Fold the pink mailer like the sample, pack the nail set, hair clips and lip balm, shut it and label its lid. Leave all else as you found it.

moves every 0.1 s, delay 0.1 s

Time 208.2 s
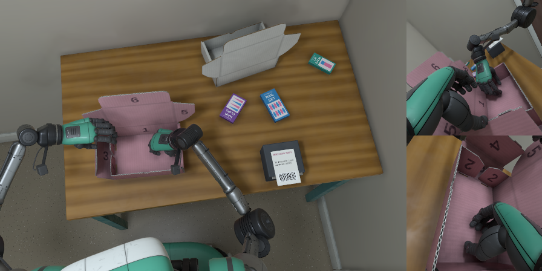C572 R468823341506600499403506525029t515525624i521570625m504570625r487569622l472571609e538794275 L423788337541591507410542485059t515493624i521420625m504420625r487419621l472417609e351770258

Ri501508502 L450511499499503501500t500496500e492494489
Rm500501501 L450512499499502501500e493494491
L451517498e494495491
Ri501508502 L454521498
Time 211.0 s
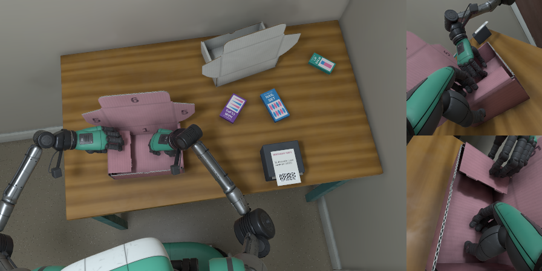C572 R468823341506600499404506526028t515525624i521569625m504569625r487569622l472571609e538794274 L426811339530595509405531491041t515480624i521426625m504423625r487427621l472425609e355776260

L500507506510500510500t500496500r500505500l500505500
L500508503513499509500t500496500r500505500l500505500
Ri501507502 L499510500514498509500t500496500i499500500r500505500l500505500
L499512499515498509500t500496500i499500500r500505500l500505500
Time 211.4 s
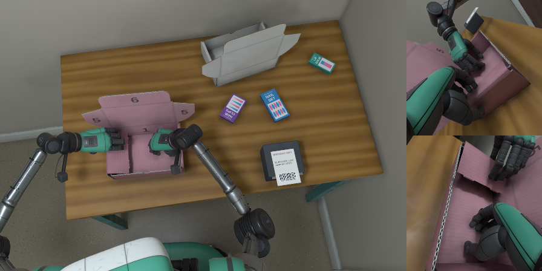C572 R468823341506600499404506526029t515525624i521569625m504569625r487569622l472571609e538794274 L425813341515595528402517495039t515475624i521421625m504422625r487433622l472432609e353774258

L499512500515497509500t500496500r501500500l500505500
L499512501515497509500t500496500i501500500l500505500
L499511501516497508500t500496500i501500500l500505500
Rm499500500 L500511501516496508500t499496500r500501500l500505500
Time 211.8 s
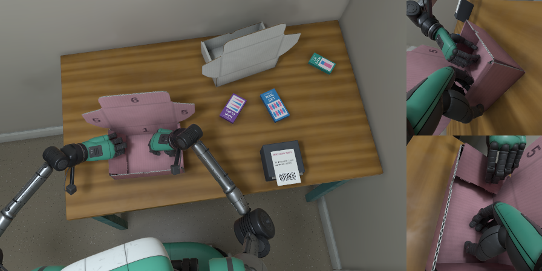C572 R468823341506600499404506526028t515525624i521569625m504569625r487569622l472571609e538794274 L425817341504588547400508494035t516471624i521420625m504422625r488433622l472438609e350774253

L500511501514497507500t499496500r499500500l500505500
Rm500499500 L500510502513497505500t500496500l500505500
L499508502510498503500t500496500l500505500
Ri501506502 L499507502508499502500t500496500i500501500l501500500
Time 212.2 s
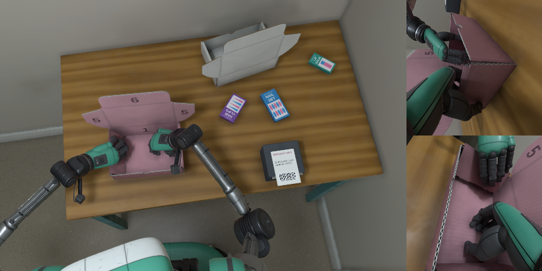C572 R468823341506600499404506526028t515525624i521569625m504569625r487569622l472571609e538794274 L425819341495576565400501491031t515466625i521420625m504422625r487432622l471443610e348774248

L498507502506500501500t500496500i500501500
L498508502505500501500t500499500r501498500l502497500
L499508502t502487495i500508499m500504499r501494500l501482499
L499508502t504473487i499517497m500508498r500495500l501484499
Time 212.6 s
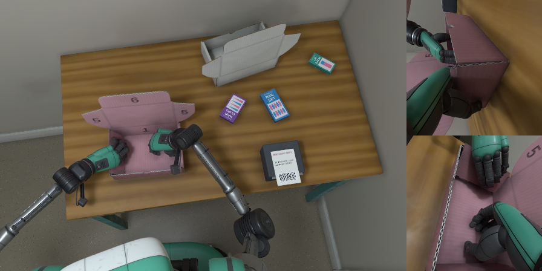C572 R468823341506600499404506526028t515525624i521568625m504568625r487569622l472571609e538794274 L425821342494569572400500491028t515464625i521419625m504422625r487431622l471440610e348776245

L499508502t506462478i499524495m500512497l501487499
L499509502r500500499
Lt507463479i500521495m500508498r501506498l500502500
Ri501506502 L500508502
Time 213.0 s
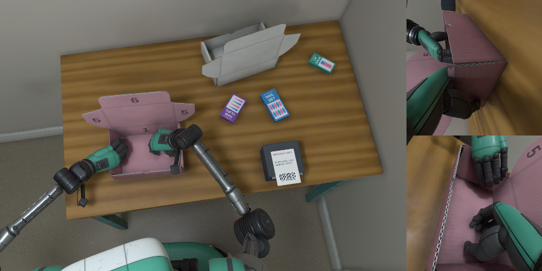C572 R468823341506600499404506526028t515525624i521569626m504568625r487569622l472571609e538794275 L424821342492570571401500490017t514459623i521426625m504429624r487427621l473425609e348776245

hold
Lm500507498r500502500l501500500
Lr500500501l500498500
L501508502l500499500
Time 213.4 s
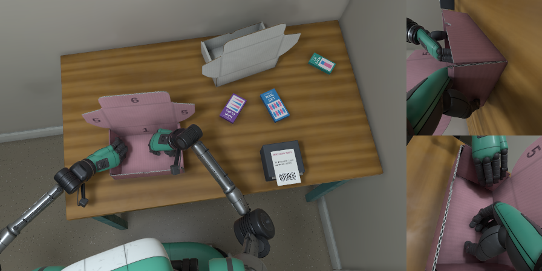C572 R468823341506600499404506526028t515525624i521568626m504568625r487569622l472571609e538794274 L424821342491570570401499489015t514458623i521427625m504429624r488432620l473427609e349777245

L501510502r499498501
L502512502r499497501l500501500
L502514502
L502516502t507465479
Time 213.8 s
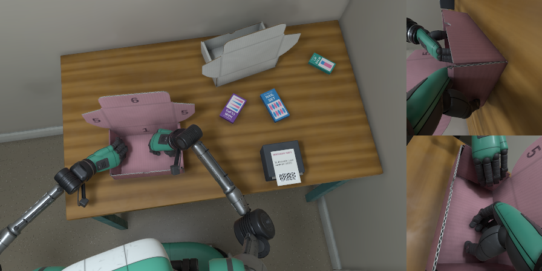C572 R468823341506600499404506526028t515525624i521569626m504568625r487569622l472571609e538794274 L424821342491570571401499488015t513459623i521428625m504430624r487429622l472427609e349777245

Ri501506501 L502517502r500501499
L502516502
L502512502
Ri502505502 L501507502i499515496r500502500
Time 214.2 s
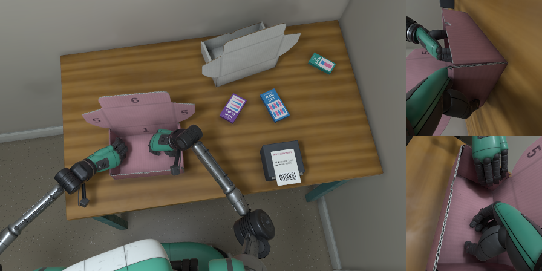C572 R468823341506600499404506526028t515525624i520569625m504568625r487569622l472571609e538794274 L424822342491571570401499488013t512458623i521430624m504431624r487430621l472427609e349777246

R505521498 L501502502
Rm500501500 L501498502r500501500
L501497502r500497501
Lt506467480
